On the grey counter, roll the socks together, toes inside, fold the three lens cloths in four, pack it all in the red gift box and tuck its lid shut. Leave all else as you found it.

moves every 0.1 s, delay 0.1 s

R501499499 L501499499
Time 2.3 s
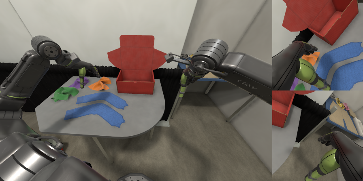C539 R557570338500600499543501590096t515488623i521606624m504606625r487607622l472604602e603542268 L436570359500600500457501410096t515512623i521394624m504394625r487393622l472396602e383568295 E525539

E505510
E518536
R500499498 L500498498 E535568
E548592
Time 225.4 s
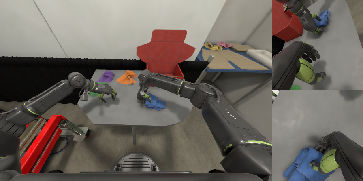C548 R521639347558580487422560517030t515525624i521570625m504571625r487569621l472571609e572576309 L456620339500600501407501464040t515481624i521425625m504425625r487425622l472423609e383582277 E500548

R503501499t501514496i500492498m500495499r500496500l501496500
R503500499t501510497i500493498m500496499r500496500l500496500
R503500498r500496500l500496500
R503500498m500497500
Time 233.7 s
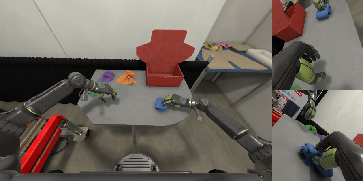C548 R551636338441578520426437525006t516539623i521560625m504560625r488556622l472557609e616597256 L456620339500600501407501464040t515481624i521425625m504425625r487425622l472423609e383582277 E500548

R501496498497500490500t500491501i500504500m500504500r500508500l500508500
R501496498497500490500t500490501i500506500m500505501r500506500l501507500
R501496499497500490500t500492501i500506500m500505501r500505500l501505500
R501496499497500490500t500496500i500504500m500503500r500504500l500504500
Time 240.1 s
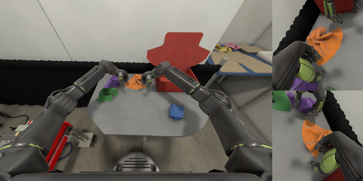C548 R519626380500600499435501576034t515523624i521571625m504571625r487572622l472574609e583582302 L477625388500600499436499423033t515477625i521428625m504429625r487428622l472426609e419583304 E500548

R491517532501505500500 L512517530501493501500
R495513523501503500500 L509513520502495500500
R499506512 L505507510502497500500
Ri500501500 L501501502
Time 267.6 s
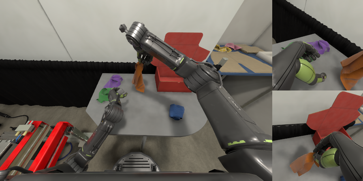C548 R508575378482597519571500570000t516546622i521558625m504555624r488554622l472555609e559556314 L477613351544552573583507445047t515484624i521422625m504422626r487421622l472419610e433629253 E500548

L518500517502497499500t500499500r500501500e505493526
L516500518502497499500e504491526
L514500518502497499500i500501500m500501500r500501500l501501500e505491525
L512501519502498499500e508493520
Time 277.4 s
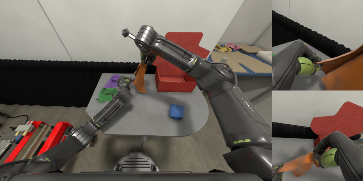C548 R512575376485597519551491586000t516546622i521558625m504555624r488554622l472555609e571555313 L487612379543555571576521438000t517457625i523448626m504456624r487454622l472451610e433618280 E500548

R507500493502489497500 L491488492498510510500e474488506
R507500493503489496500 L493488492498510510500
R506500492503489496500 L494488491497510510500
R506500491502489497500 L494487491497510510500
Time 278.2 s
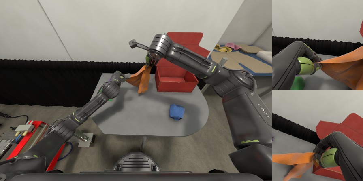C548 R518577369488597521519482596000t516546622i521558625m504556624r488554622l472555609e585557308 L481602371542573554545535418000t516455624i523448626m503456624r487454622l472451610e414608284 E500548

R506503488502490497500r500499500 L497486488497510510500
R505503488501490497500m500496498 L498486488497510510500
R505503488501491497500 L498486487498510510500
R504503488502492497500 L498486487498510510500
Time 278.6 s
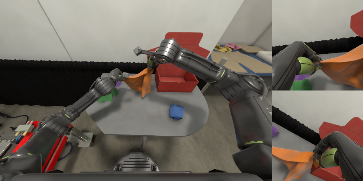C548 R520578364490597521504479598000t515546622i521558625m504555624r488553622l472555609e592559304 L479598366538581546527538411000t516455624i523448626m503455624r487454622l472451610e408602286 E500548

R503503488502492498500 L498486488497510510500
R503504488501492498500 L498486489497510510500
R503504489501493498500 L499486489498510510500e491480508
R502504489501493498500 L499486489498510510500
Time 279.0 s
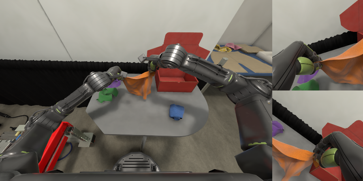C548 R522581359491597523490476597000t515546622i521558625m504555624r488553622l472555609e598561300 L478592360530588537505537407000t515454624i523448626m503455624r487454622l472451610e402593290 E500548

R502504490501494498500 L499487489498510510500
R502505490501494498500 L499487489497510510500
R502505490501494498500 L500487489497510510500
R501506489501494498500 L500487489498509510500
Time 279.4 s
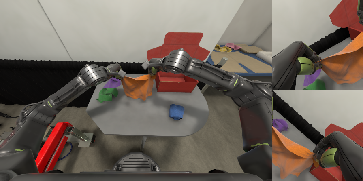C548 R522583356491597523482475595000t515546622i521558625m504555624r488553622l472555609e601562298 L478587356522593531488534407000t515454624i523448626m503455624r487454622l472451610e400587292 E500548

R501506489501495498500 L500487490498509510500
R501505490501495499500 L500488490497509510500
R501504492501496499500 L500490492498508508500
R500503494 L501493494499506505500
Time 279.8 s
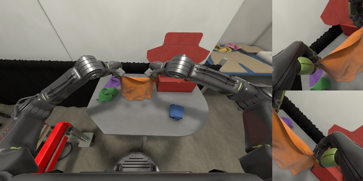C548 R523586351492597524473475593000t515546622i521558625m504555624r488553622l472555609e605564295 L477582352511596525469527409000t515454624i523448626m503455624r487454622l472451610e399579296 E500548

L500496496
hold
L499498499500500500500
hold
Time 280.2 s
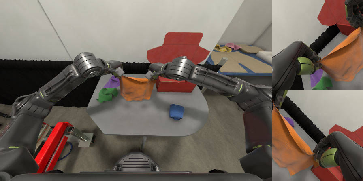C548 R523587351492597524473475593000t515546622i521558625m504555624r488553622l472555609e605564295 L477582351510597524467526409000t515454624i523448626m503455624r487454622l472451610e399578296 E500548

L500499499
hold
hold
hold
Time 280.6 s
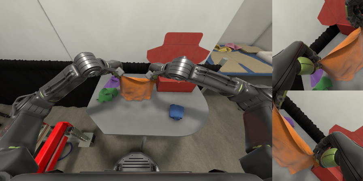C548 R523587351492597524473475593000t515546622i521558625m504555624r488553622l472555609e605564295 L477582351510597524467526409000t515454624i523448626m503455624r487454622l472451610e399578296 E500548

hold
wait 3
R501501495500500499500 L500502496499499501500
R501502491499499499500 L500505492498498501500
R501504490498499499500 L501509490497498501500
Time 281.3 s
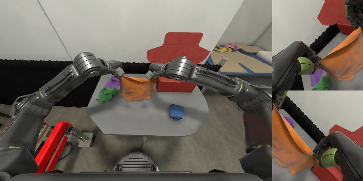C548 R523587350493597524473475593000t515546622i521558625m504555624r488553622l472555609e605564295 L477582350509597524467525409000t515454624i523448626m503455624r487454622l472451610e400578296 E500548

R501506491497500499500 L500512491497498502500
R500508495497500499500 L500513495497499502500
R500509500497500499500 L500513500497500502500
R500510505497500499500 L500514505497500501500
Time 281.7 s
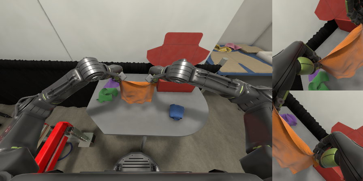C548 R523590347494598520471479593000t515546622i521558625m504555624r488553622l472555609e605565294 L477587347506598520469521407000t515454624i523448626m503455624r487454622l472451610e400580296 E500548

R499510509497500499500 L500514508497500501500
R499509510498500499500 L500512510
R500508511498500499500 L500510511498500500500
R500508513 L500508513
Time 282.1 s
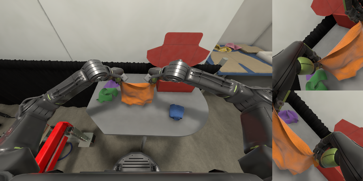C548 R523594350495599516471483594000t515546622i521558625m504555624r488553622l472555609e604566295 L477593351505599516469516406000t515454624i523448626m503455624r487454622l472451610e401582296 E500548

R500508513499500500500 L500507514499500501500
R500507513 L500508513
R500507513 L500509513
R500508513500500499500 L500510512500500500500
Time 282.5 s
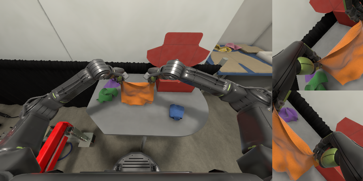C548 R523599357496599514471485595000t515546622i521558625m504555624r488553622l472555609e601568297 L477598357504599513469514406000t515454624i523448626m503455624r487454622l472451610e403583297 E500548

R500510512 L500509512
R499510512500500500500 L499509512e503500502
R500510511 L499510512e503500502
R500509511 L500510511
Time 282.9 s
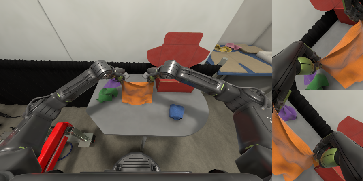C548 R523603363496599514471486595000t515546622i521558625m504555624r488553622l472555609e599570298 L477602363504599513469514406000t515454624i523448626m503455624r487454622l472451610e405584297 E500548

R500510511 L500510510
R500508508 L500507508
R500505505 L500505505
R500501502 L500502502
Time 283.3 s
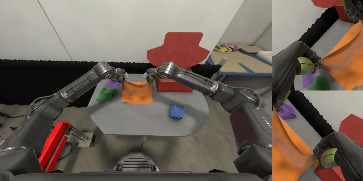C548 R523607367496599514471486595000t515546622i521558625m504555624r488553622l472555609e598571298 L477606367504599513469514406000t515454624i523448626m503455624r487454622l472451610e406585297 E500548

R500500500
R500499499
hold
hold
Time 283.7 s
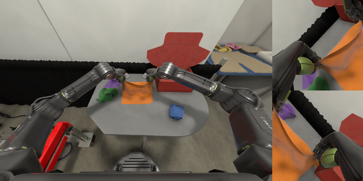C548 R523608368496599514471486595000t515546622i521558625m504555624r488553622l472555609e597572298 L477607368504599513469514406000t515454624i523448626m503455624r487454622l472451610e406585297 E500548

hold
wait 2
R500501502 L500502502
R500505506 L499505506500499500500
R499509509500501500500 L500509509
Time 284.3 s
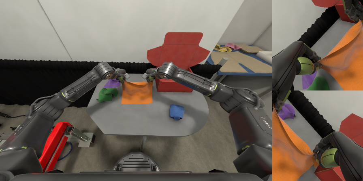C548 R523608368496599514471486595000t515546622i521558625m504555624r488553622l472555609e597572298 L477607369504599514469514406000t515454624i523448626m503455624r487454622l472451610e406585297 E500548

R499511511 L500512510501499500500
R499512510500501500500 L500513509
R500513508 L499513506502499499500
R500514506500501500500e495503502 L500513503503499499500
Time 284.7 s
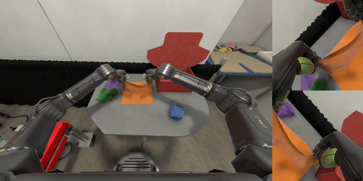C548 R523614373496599513472486595000t515546622i521558625m504555624r488553622l472555609e594575299 L477613374504599514470515406000t515454624i523448626m503455624r487454622l472451610e408588297 E500548

R500514504501501501500 L499514500504499499500
R500514503502501501500 L499515499506498498500
R500517501502502501500 L499516498508498498500
R500516499503502501500 L500515496509499498500
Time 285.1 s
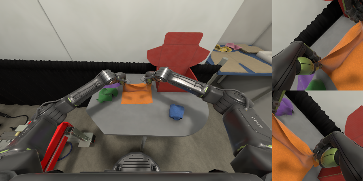C548 R523621376496599515474485595000t515546622i521558625m504555624r488553622l472555609e593578299 L477620374506597522473522406000t515454624i523448626m503455624r487454622l472451610e407593293 E500548

R500514497503501501500 L500514494509499497500
R500511493503500501500 L500512490509499497500
R500510490504501500500 L500511486509499498500
R501509488504501501500 L500510483509499498500
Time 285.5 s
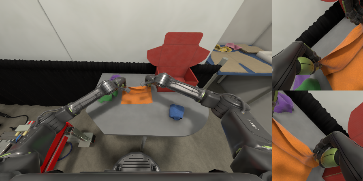C548 R523627374495598519476480595000t515546622i521558625m504555624r488553622l472555609e594582296 L477626372510593534475536410000t515454624i523448626m503455624r487454622l472451610e405600285 E500548

R500509486503501501500 L500510481508500498500
R500508487503501501500 L500509481508500498500e494512480
R500509487502501500500 L500508483508499498500
R501509488502502500500 L500508483508499498500
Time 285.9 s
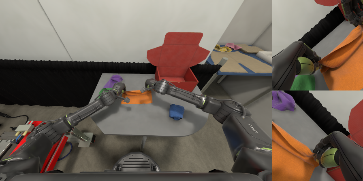C548 R523631370494597524477476594000t515546622i521558625m504555624r488553622l472555609e596586294 L477630366512589544477546414000t515454624i523448626m503455624r487454622l472451610e403605278 E500548

R501509488502502501500 L500509483507499498500
R501508487502502501500 L500508483507499498500
R500508487 L500507483507499498500
R500507487 L500507483507499499500
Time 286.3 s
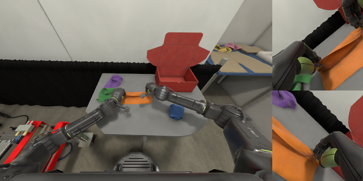C548 R523635364494596527480472594000t515546622i521558625m504555624r488553622l472555609e597591289 L477634359514582555480557420000t515454624i523448626m503455624r487454622l472451610e402613266 E500548

R500506486e504502496 L500506483506500499500
R501504489 L500504486504500499500
R500502492 L500503491503500499500
L500501495
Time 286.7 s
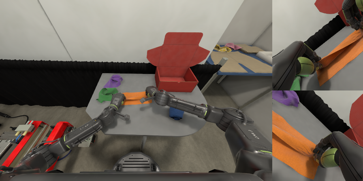C548 R523638360494596527480472594000t515546622i521558625m504555624r488553622l472555609e599591288 L477636353515578561481563425000t515454624i523448626m503455624r487454622l472451610e402616259 E500548

R500500498
hold
hold
hold
R500499499500501500500 L500500498
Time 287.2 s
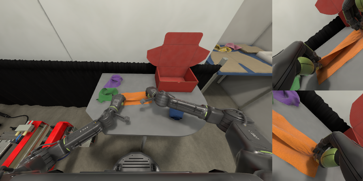C548 R523638359494596527480473594000t515546622i521558625m504555624r488553622l472555609e599592288 L477636352516577562482564425000t515454624i523448626m503455624r487454622l472451610e402616258 E500548

R500500498499501499500
R499501498498501499500 L500501497500499500500
R499501498497502499500 L500501496
R499501497497502499500 L500501495501498500500
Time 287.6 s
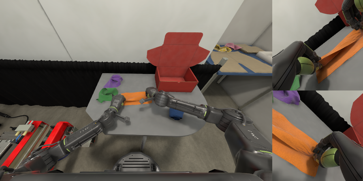C548 R523639358496597524482476595000t515546622i521558625m504555624r488553622l472555609e598592288 L477637351515577562482564425000t515454624i523448626m503455624r487454622l472451610e402617257 E500548

R499501497497501499500 L499501496
R500501498498501500500 L500501497
R500500499499501500500 L500500498
L500500498
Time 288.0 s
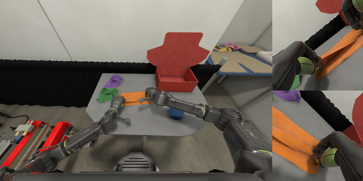C548 R523639358496598521483478596000t515546622i521558625m504555624r488553622l472555609e597592289 L477638350514577563483564425000t515454624i523448626m503455624r487454622l472451610e403618256 E500548

hold
hold
hold
R500498498498500500500t502512495i500489497m500497499r500501500 L500498500500499500500t502479490i496516493m501504498r500499500l500499500
R500498497497500499500t501502499i500494498m500501500r500504500l500503500 L500497501t501489495i497509496m501499499r500496500l500497500
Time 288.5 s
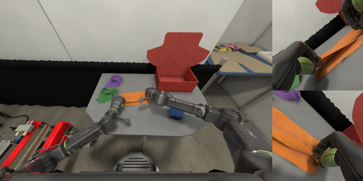C548 R523639358497598521484479596000t515546622i521558625m504555624r488553622l472555609e597592289 L477638350514577563483564425000t515454624i523448626m503455624r487454622l472451610e403618256 E500548

R500497497497500499500t500491502i500500499m500504501r500507500l500506500 L500497501t501505500i499498499m500491501r500490500l500492500
R500497497496500499500t499486502i499505500m500507501r500509500l499509500 L500497501t501508501r500492500l500494500e498497504
R500497497496500500500t500483503i500507501m500507501r500508500l500508500 Lt500515501i499494499m500485502r500492500l500489500
R500497497496500500500t500488501i500507501m500506500r500506500l501506500 L500498501i499497499m501489501l500495500
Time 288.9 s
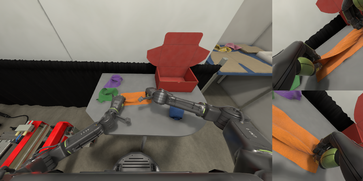C548 R523639356498599515483485597009t515537624i521560625m504560625r488560622l471562609e597590290 L477637351514577563484564425000t515459624i522444626m503448625r487445622l472444609e403617257 E500548

R501497497496500499500i500505500m500505500r500505500l501505500 L501498501t500510500i499493499m501491500r500494500l500494500
R500496497497500499500t500496500i500504500m500505500r500505500l501505500 L501497501t500505500i500495500r500494500l500495500
R500497497497500499500t500496500i500504500m500505500r500505500l500505500 L500497500r500495500l500495500
R500498497496500500500i500503500 L500497500r500497500
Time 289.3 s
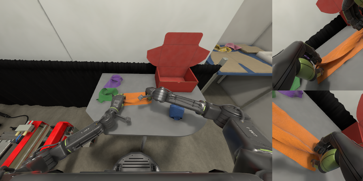C548 R523638355499600510483490598025t515527624i521567625m504567625r488567622l473569609e596589291 L477637352514577563484564425017t515470624i521438625m504437625r487438622l472437610e403617258 E500548

L500498500
R500498499
hold
hold
R500496499499499499500t500499500i500501500m500501500r500501500l500501500 L500499495m500499500r500499500l500499500
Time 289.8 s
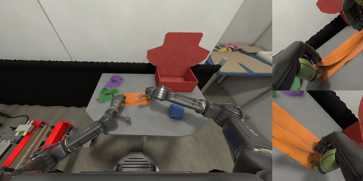C548 R523638354499600507483493598030t515525624i521569625m504569625r488570622l472571609e596589292 L477637352513577563484564425018t515470624i521437625m504437625r487436622l472434610e403617258 E500548

R501494498498499499500t500497500i500503500m500503500r500503500l500503500 L500498490t500501500i500498500r500498500l500498500
R501491498497499499500 L499498486
R501489498496498499500t500496500i500503500m500503500r500503500l500504500 L498498484t500502500i500498500m500498500r500498500
R501487499496497499500t500498500l500502500 L498498484r500499500
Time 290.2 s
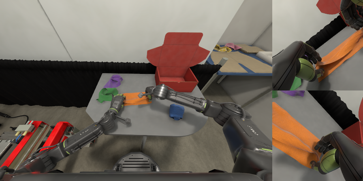C548 R523636354500600504482496598034t515523624i521571625m504572625r487572622l472574609e596587293 L477636348513577563484564425020t515471624i521436625m504436625r487435622l472433610e402617255 E500548

R502487500498497499500 L497497486t500502500i500498500m500498500r500498500l501498500
R503488500499496500500 L496496489499501500500r500499500
R503488500500494500500 L496494490498502501500t500502500i500498500m500498500r500498500l500497500
R503487500500492500500e507488501 L496491491497502501500
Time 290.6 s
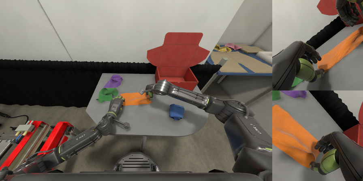C548 R524630354500600500476500597038t515521624i521573625m504573625r487573622l472576609e598583294 L475635342514577562483564425024t515473624i521433625m504434625r487433622l473431610e399616251 E500548

R503488500500490499500 L495489491497503501500t500502500i500498500m500498500r500498500l500498500
R504488501500488499500 L494487492496504502500
R504488502500487500500 L493485492494506502500t500502500i500498500m500498500r500498500l500498500
R505487503500485501500 L492483494493506502500
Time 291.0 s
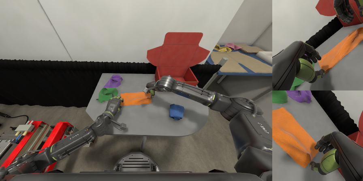C548 R525626354502600500463501593038t515521624i521573625m504573625r487573622l472576609e600579294 L473632339515580558479560423027t515474624i521432625m504432625r487431622l473429609e394612253 E500548

R505488502500484500500 L491482495492507502500t500503500i500498500m500498500r500498500l500498500e479471516
R505487503500482500500 L491480497492507503500t500502500m500498500e478468517
R505488504500482501500 L491479498492508503500t500502500r500498500
R505490503500485501500 L493483499493507502500i500499500r500499500l500499500
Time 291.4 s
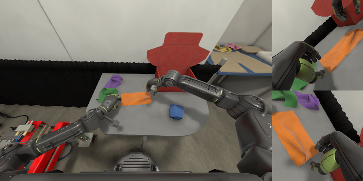C548 R528621356501600500439500579038t515521624i521573625m504573625r487573622l472576609e604574293 L469624337517587545467549419032t515477624i521429625m504429625r487429622l473427610e383597260 E500548

R503493501500489500500 L495488499494505501500
R501496500500494500500 L497493499
hold
hold
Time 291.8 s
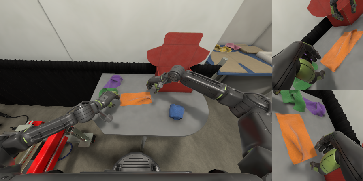C548 R529618357500600500429500571038t515521624i521573625m504573625r487573622l472576609e604573293 L467620336518591538462542418034t515478624i521429625m504429625r487428622l472426610e380592262 E500548

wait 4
L501500499
hold
hold
hold
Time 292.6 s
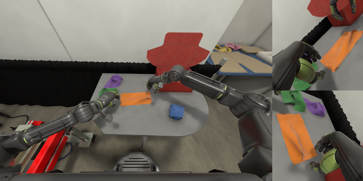C548 R529618357500600500429500571038t515521624i521573625m504573625r487573622l472576609e604573293 L467620336518591538462542418034t515478624i521429625m504429625r487428622l472426610e381592262 E500548

R499503499500504500500
R497507499501508500500t500501500
R494511499501511500500m500499500
R493513500501512501500m500501500r500499500l500499500
